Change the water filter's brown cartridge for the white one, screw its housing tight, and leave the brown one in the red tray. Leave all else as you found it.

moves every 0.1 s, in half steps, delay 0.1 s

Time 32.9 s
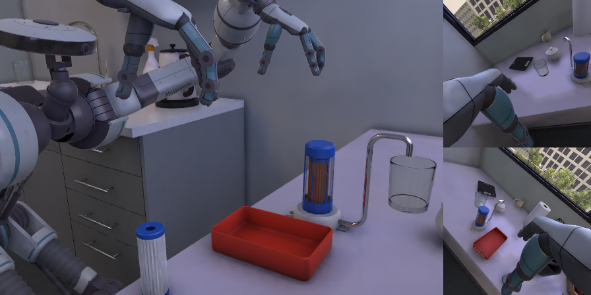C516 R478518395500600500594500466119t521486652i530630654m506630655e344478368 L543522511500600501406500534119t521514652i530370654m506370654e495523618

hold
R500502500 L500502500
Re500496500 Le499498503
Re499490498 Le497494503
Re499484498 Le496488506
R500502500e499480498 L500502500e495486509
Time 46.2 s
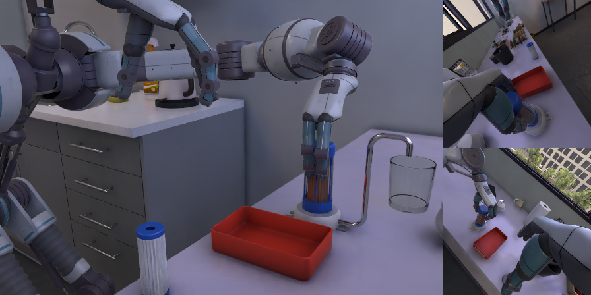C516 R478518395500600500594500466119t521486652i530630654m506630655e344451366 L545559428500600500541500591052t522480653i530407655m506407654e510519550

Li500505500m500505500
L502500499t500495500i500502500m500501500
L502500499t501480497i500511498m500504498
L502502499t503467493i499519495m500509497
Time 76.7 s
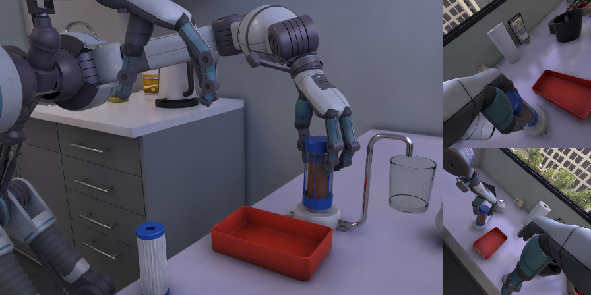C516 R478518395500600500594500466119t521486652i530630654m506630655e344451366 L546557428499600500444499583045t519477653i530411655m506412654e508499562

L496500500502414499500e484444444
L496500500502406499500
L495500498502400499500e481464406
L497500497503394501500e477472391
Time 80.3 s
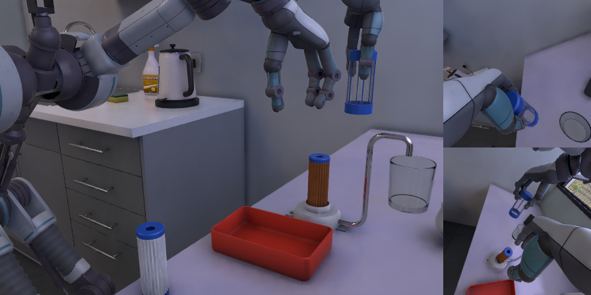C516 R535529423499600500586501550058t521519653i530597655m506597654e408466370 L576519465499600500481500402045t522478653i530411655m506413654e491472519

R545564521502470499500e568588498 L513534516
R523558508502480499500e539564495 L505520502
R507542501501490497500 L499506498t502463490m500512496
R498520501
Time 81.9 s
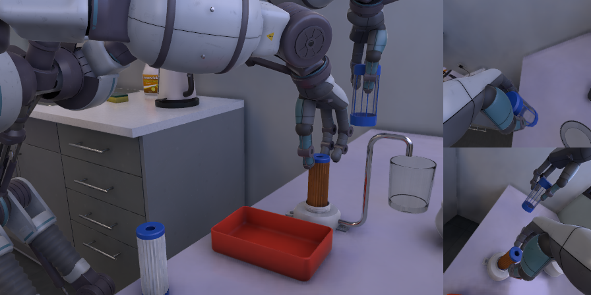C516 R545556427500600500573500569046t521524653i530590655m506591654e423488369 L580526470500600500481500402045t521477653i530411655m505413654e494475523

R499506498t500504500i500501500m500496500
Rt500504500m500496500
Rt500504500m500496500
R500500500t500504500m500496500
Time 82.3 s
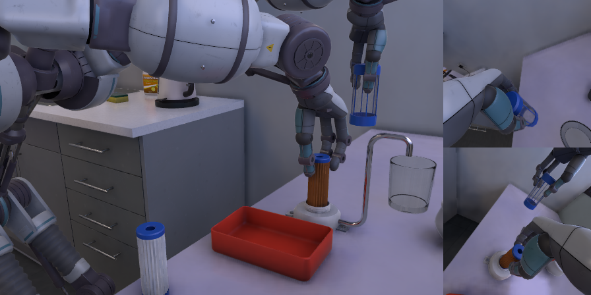C516 R545559427500600500573500569038t522529653i530590655m506585654e424490368 L580526470500600500481500402045t521477653i530411655m505413654e494474523

Rt500504500m500501500
Rt500504500m500501500
Rt500504500
Rt501511497i500491498m500495499
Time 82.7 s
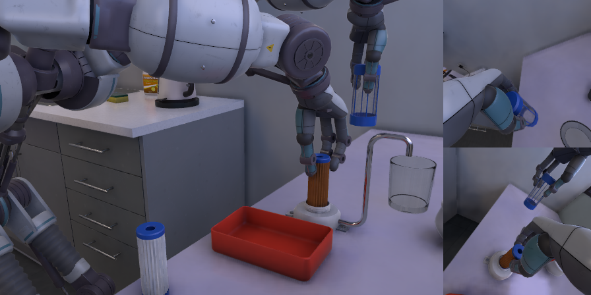C516 R545559427500600500573500569031t522535653i530589654m506584654e423489368 L580526470500600500481500402045t521477653i530411655m505413654e494474523

Rt502524492i500482496m500491497
Rt503534487i500475493m500487495
R500494500
R500486500m501488496
R500478500
R501468502t504533487
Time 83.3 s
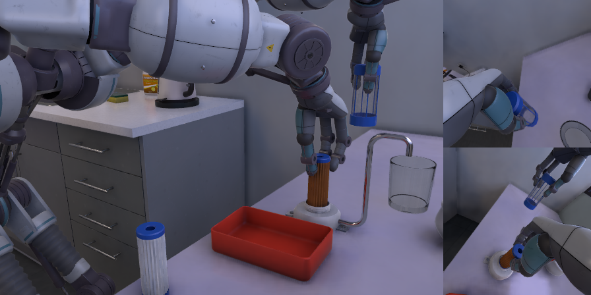C516 R545559427500600500573500569028t522536653i531587654m506583654e423489368 L580526470500600500481500402045t521477653i530411655m505413654e494475523

R499456503
R498442501
R495434498
R487438490
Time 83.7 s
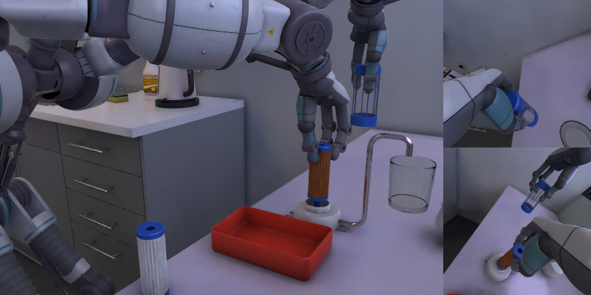C516 R545551427500600500573500568028t522537652i531587654m506583654e423486369 L580526470500600500481500402045t521477653i530411655m505413654e494474523

R469448472
R451454453
R434470438
R426488431
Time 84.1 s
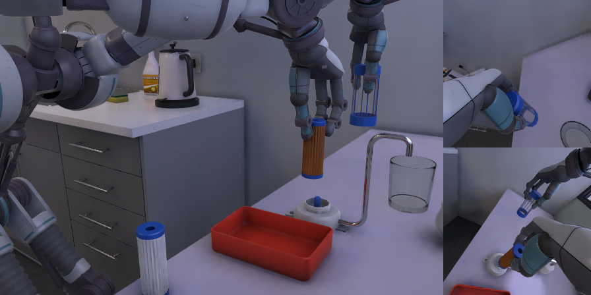C516 R540540422500600500573500569028t522537652i531587654m506583654e416482366 L580527470500600500481500402045t521477653i530411655m505413654e494475523

R424508430
R430526434
R444544447
R461554462
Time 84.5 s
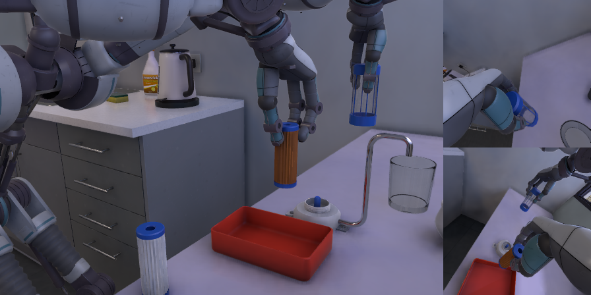C516 R523541406501600500573499568028t522537652i531587654m506583654e396486354 L580526470500600500481500402045t521477653i530411655m505413654e494475523

R479550480
R493538492
R498520501
R501508502
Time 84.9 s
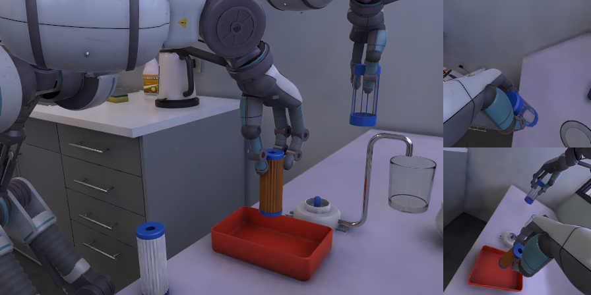C516 R519550402500600500573500568028t522537652i531587654m506583654e394489352 L580526470500600500481500402045t521477653i530411655m505413654e494474523

hold
hold
hold
R499510498
R498524494
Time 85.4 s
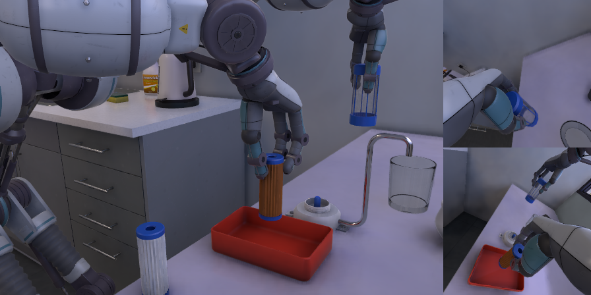C516 R519551403500600500573500568028t522537652i531587654m506583654e394490352 L580526470500600500481500402045t521477653i530411655m505413654e494474523

R496540495
R499546498
R500546500
R500540500
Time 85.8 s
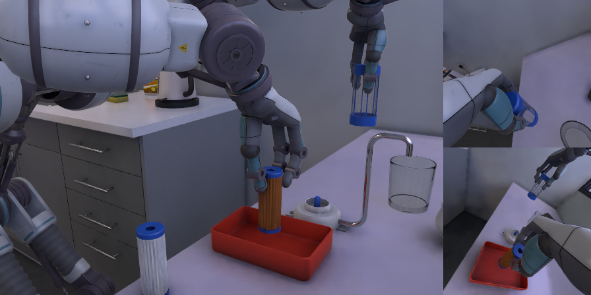C516 R519559402500600500573500569028t522537652i531587654m506583654e394493351 L580526470500600500481500402045t521477653i530411655m505413654e494474523

R498530501
R498526501t503525492i498482496m500490497
R500518500t501509498i499494499m500497499
R500512500t500499500i501500500m501500500
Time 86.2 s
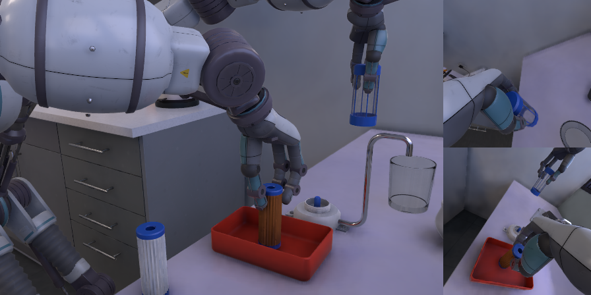C516 R519565402500600500573500568028t522537653i531588654m506583654e395495351 L580526470500600500481500402045t521477653i530411655m505413654e494474523

Ri501500500m500501500
Ri500501500m500501500
Rt500500499i500501500m500501500
R499502498t500498500i500503500m500503500
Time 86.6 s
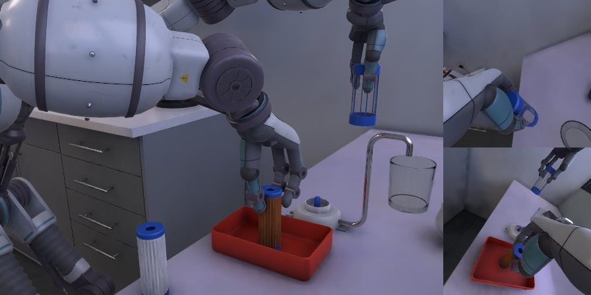C516 R519566402500600500573500568032t522534653i531589655m506584654e395495351 L580526470500600500481500402045t521477653i530411655m505413654e494475523

R499484498t500491500i500507500m500508500
R499464498t500486501i499511500m500511500
R495436498t500488501i499509500m500509500
R484424492i499504500
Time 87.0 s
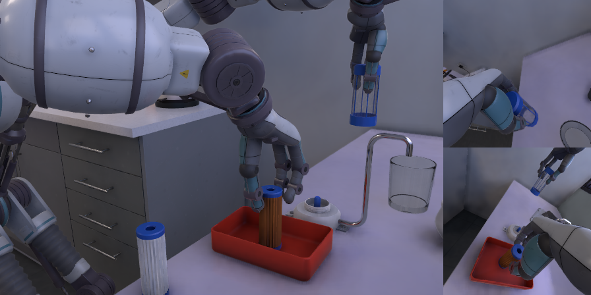C516 R519563402500600500573500569048t522526653i531597655m506592654e394494351 L580526470500600500481500402045t521477653i530411655m505413654e494474523

R462422475i499500500
R440434458i500498500
R424446447i500498500
R416456441i500497500
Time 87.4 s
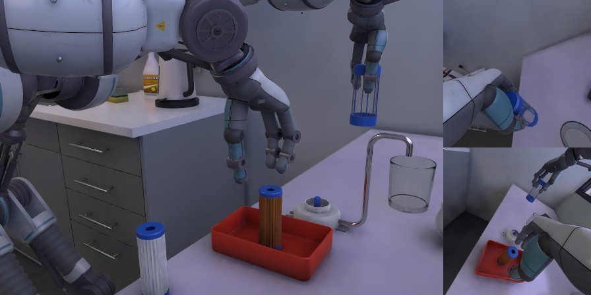C516 R512548397500600500573500568059t522519654i530600655m506597654e385490349 L580526470500600500481500402045t521477653i530411655m505413654e494475523

R413470440e411524478
R410482439e412532480
R410498439e415538483
R412508439e412540486
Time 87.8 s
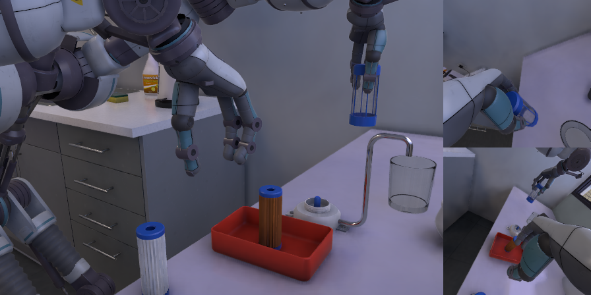C516 R491541383501600500573499568058t522519654i530597655m506597654e362496344 L580526470500600500481500402045t521477653i530411655m505413654e494475523

R422528446e425544490 Lm502511497
R437540457
R462544475
R485538489
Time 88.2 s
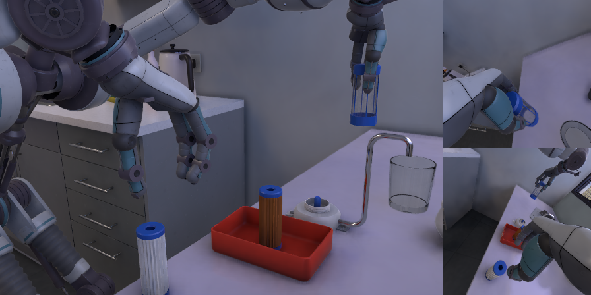C516 R477546374501600500573499568058t522519654i530597655m506597654e350503342 L580526470500600500481500402045t521477653i530411655m506413655e494475523

R499522498
R500510500
hold
hold
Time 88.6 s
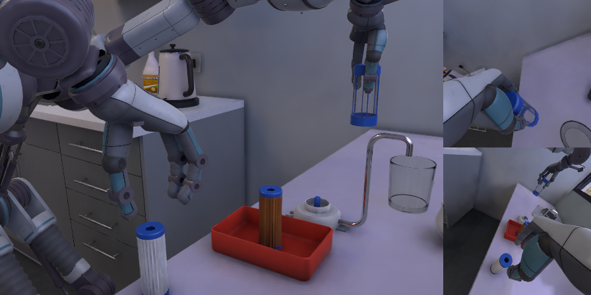C516 R476551372500600500573500568058t522519654i530597655m506597654e348506342 L580526470500600500481500402045t521477653i530411655m506413655e494475523

hold
hold
R494516502t500502500i500498500m500499500
R488534503t500505500i500495500m500495500
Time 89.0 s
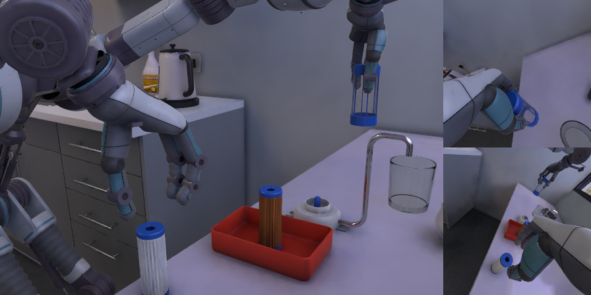C516 R475551372500600500573500568058t522519654i530597655m506597654e347506342 L580526470500600500481500402045t521477653i530411655m506413655e494475523

R486554502i500495500
R489560500t499505500i500495500m500495500
R494558500t499504500i500495500m500495500
R498544501t500504500i500495500m500495500
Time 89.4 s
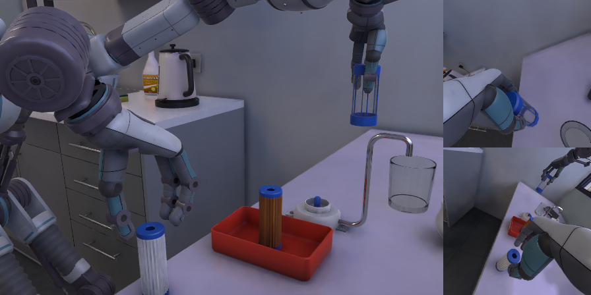C516 R473561372500600500573500568047t522524654i530592655m506592654e345509342 L580526470500600500481500402045t521477653i530411655m506413655e494475523

R500524500t500505500i500494500m500495500
Rt500505500i500494500m500495500
R500500500t500505500i500494500m500495500
Rt500500499i500499500m500495500
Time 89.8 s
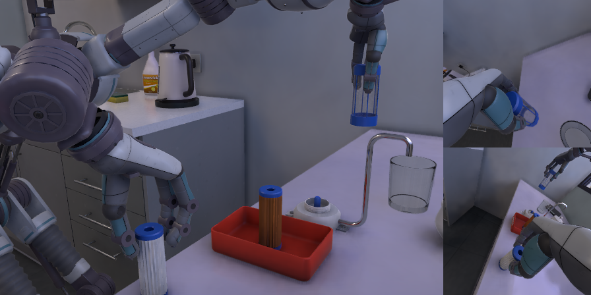C516 R473567372500600500573500568035t521529654i530584655m506584654e345510342 L580526470500600500481500402045t521477653i530411655m506413655e494475523

Rm500495500
Rm500495500
Rt501515498i500490498m500498499
Rt502527493i500483495m500495497
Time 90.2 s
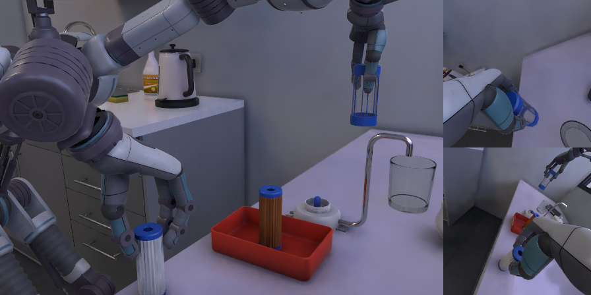C516 R473567372500600500573500568034t521528653i530584655m506580655e345510342 L580526470500600500481500402045t521477653i530411655m506413655e494475523

Rt502525494
Rt503527493i499482495m500493497
R500496500t503527492i499481494m501492497
R501482502t503528492
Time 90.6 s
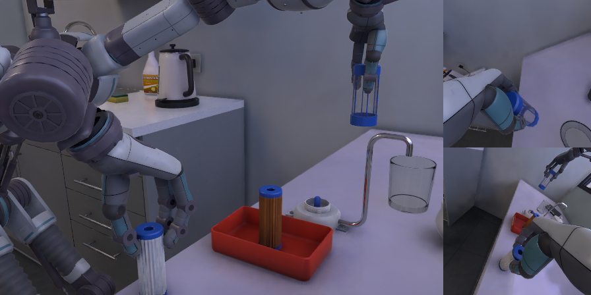C516 R473567372500600500573500568029t521531653i531582655m505580654e345510342 L580526470500600500481500402045t521477653i530411655m506413655e494475523

R504462505i499480493
R518444523t503529491
R533434545t504530491i499479494e538468502
R549440567m500491497e560462504
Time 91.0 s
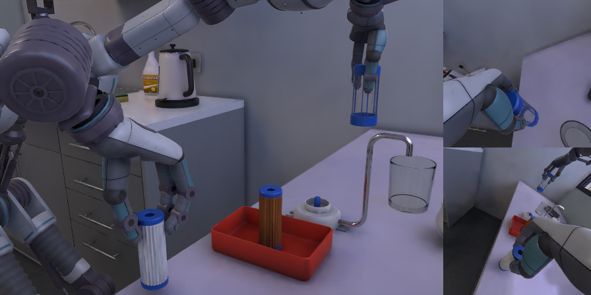C516 R475558375500600500573500568029t521532653i530582655m506580654e348506342 L580526470500600500481500402045t521477653i530411655m506413655e494475523

R558452580t504531490i499479493
R565462586t504532490i499478493
R569464584t504532489i499477492
R571468583t505536488i499475491m501490496
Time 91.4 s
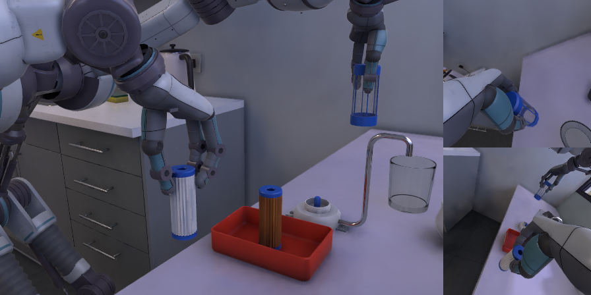C516 R487548392500600500573501569029t521532653i531582655m506580654e364495344 L580526470500600500481500402045t521477653i530411655m506413655e494475523

R573470583t505536487
R574472582e591460528
R579476578 Lt504463489m500512496
R587482570
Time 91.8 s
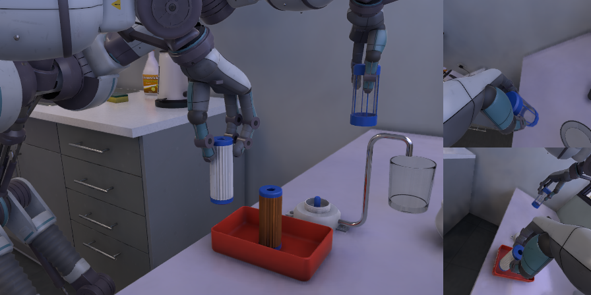C516 R503542409499600500573501569029t521532653i531583655m506580654e383486350 L580526470500600500481500402045t521477653i530411655m506413655e494475523

R593486564
R600492554
R604496544
R608504536499500498500
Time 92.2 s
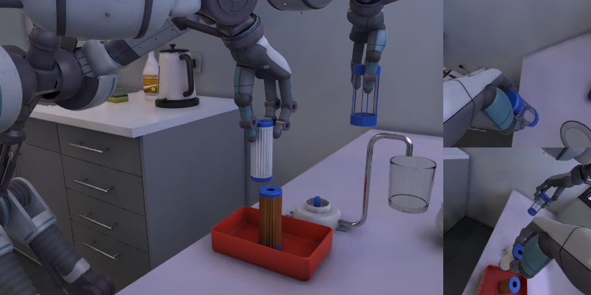C516 R520540421499600500573501569029t521532653i531583655m506580654e399481357 L580526470500600500481500402045t521477653i530411655m506413655e494475523

R607512530
R593532522
R573550516
R540552508
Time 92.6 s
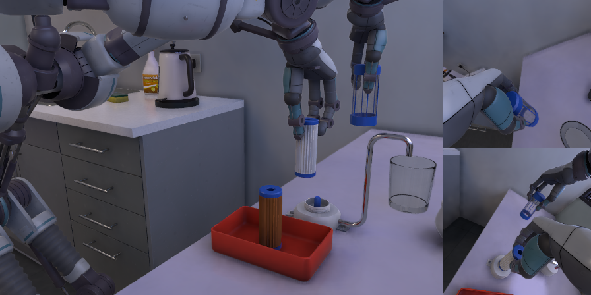C516 R543544428499600500573501569029t521532653i531583655m506580654e423484370 L580526470500600500481500402045t521477653i530411655m506413655e494475523

R513544501
R498524496
R496508495
hold
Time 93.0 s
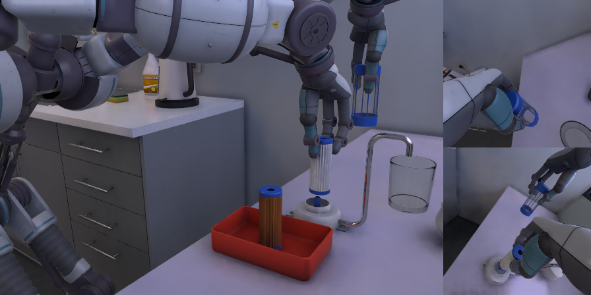C516 R547551429500600500573500569029t521532653i531583655m506580654e424486370 L580526470500600500481500402045t521477653i530411655m506413655e494475523

hold
hold
hold
hold
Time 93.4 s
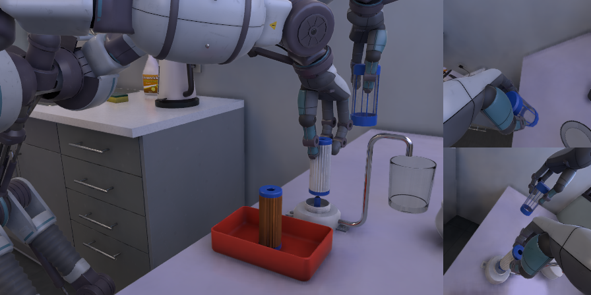C516 R546551429500600500573500569029t521532653i531583655m506580654e424486370 L580526470500600500481500402045t521477653i530411655m506413655e494475523

R497502499502500499500
R494506496506500498500
R494510496506500498500
R497512497t506535488i498474491
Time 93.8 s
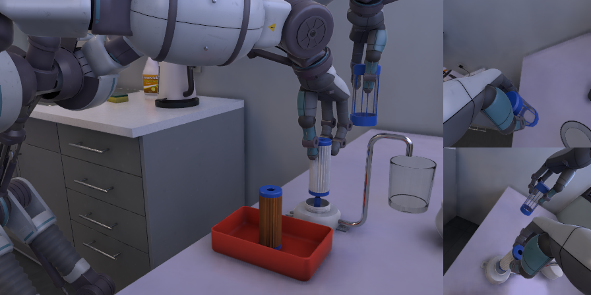C516 R546552429501600501573499569029t521532653i531583655m506580654e423487369 L580526470500600500481500402045t521477653i530411655m506413655e494475523

R500512500
R500512500
R500510500
R500510500
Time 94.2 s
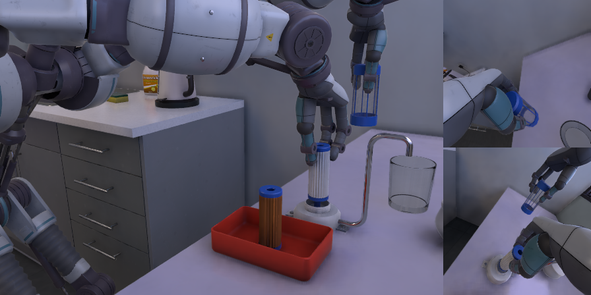C516 R546555428501600503573497569029t522532653i529583655m506580654e423489368 L580526470500600500481500402045t521477653i530411655m506413655e494475523

R500512500
R500518500
R502522499
R502526499501500502500
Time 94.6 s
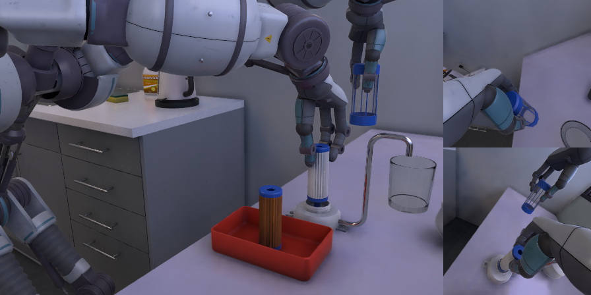C516 R545555429502600503573497569029t523532653i529583655m506579654e423489368 L579526470500600500481500402045t521477653i530411655m506413655e494475523

R502530499t503536487i501475491
R503534497
R504502498
R503502497 L506504498
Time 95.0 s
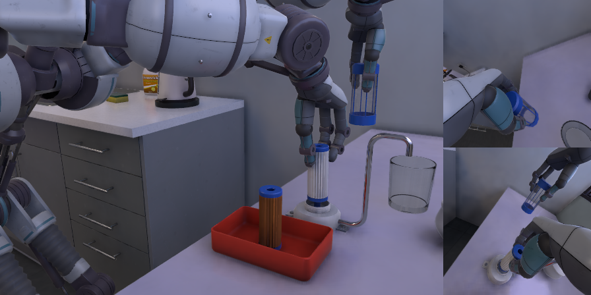C516 R545555429501600503573497568028t523533653i531583655m506579653e423490368 L579526470500600500481500402045t521477653i530411655m506413655e494475523

hold
hold
hold
hold
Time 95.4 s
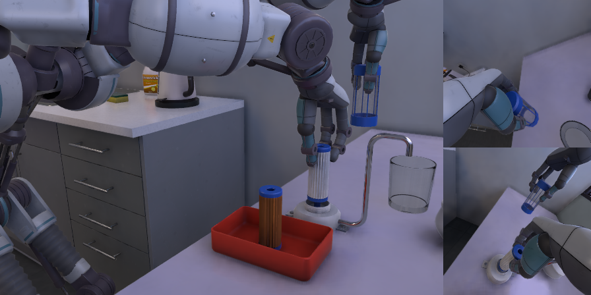C516 R546555428501600503573498568028t522533653i531583655m506580654e423489368 L580526470500600500481500402045t521477653i530411655m506413655e494475523

R500506500
R500510500
R500514500
R500520500
R500524500
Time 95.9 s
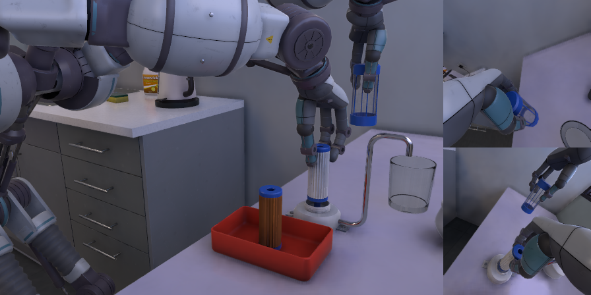C516 R546555428501600503573497568028t522533653i531583655m506580654e423490368 L580526470500600500481500402045t521477653i530411655m506413655e494475523

R502528499
R501532497
R501536497
R503542497
